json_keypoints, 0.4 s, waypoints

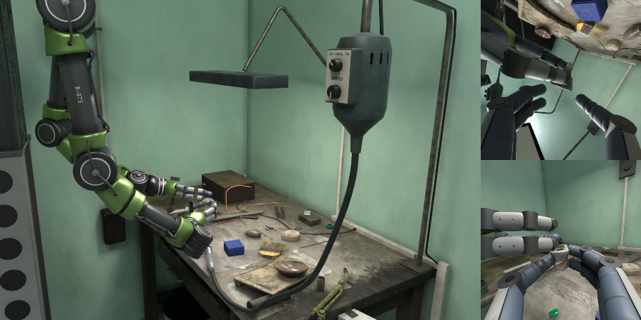R 455 -26 162, 66 74 10, 74 -67 0, 15, tips 0 -16 144, 12 17 146, -12 17 146. L 454 -5 195, 72 -69 -3, 66 70 -27, 44, tips 0 31 145, 12 -30 146, -12 -30 146. Base. Camera 83 -1252 645, 36 90 -25, 93 -37 1
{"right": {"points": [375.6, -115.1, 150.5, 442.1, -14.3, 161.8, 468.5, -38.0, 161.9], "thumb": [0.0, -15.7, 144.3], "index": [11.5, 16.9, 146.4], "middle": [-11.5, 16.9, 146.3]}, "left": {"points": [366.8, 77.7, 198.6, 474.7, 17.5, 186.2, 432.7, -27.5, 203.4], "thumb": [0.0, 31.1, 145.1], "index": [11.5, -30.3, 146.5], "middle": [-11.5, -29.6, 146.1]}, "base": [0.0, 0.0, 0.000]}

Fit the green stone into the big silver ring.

{"right": {"points": [366.3, -114.4, 148.0, 448.7, -27.3, 159.0, 462.4, -42.7, 159.0], "thumb": [0.0, 14.3, 127.4], "index": [11.5, -9.1, 134.5], "middle": [-11.5, -7.7, 134.7]}, "left": {"points": [331.7, 108.0, 201.6, 444.3, 57.2, 188.8, 409.4, 12.6, 218.7], "thumb": [0.0, 31.4, 145.2], "index": [11.5, -30.4, 146.4], "middle": [-11.5, -30.0, 146.2]}}
